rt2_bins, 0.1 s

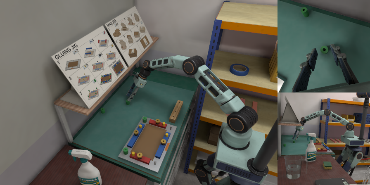R 744 -176 82, 43 31 -85, 60 -80 1, 44. Base. Camera 186 829 1010, 34 -71 -62, -91 -41 -3

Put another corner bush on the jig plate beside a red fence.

0 130 129 123 128 128 128 173 128 128 128
